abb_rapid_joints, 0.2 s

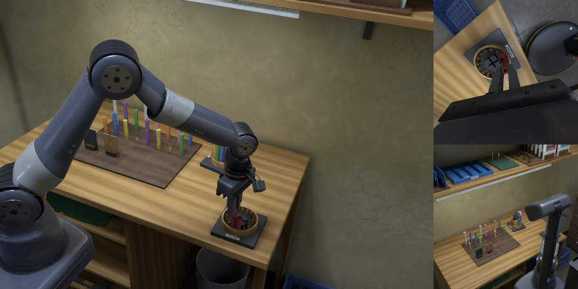R joints 53 45 76 0 60 -128, 365 -409 101, 0 0 -100, -96 26 0, 13. Torso joints 484. Base. Camera -399 -630 831, 78 29 -55, 38 -93 5
MoveAbsJ [53.3,44.6,75.7,-0.1,59.7,-127.9], vmax, fine, tool0;
g_MoveTo 13.1;
Set_torso [484.1];
Set_base [0.0,0.0,0.0];

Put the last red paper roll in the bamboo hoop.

MoveAbsJ [53.2,45.1,75.9,-0.1,58.9,-127.8], vmax, fine, tool0;
g_MoveTo 10.3;
Set_base [0.0,0.2,0.0];
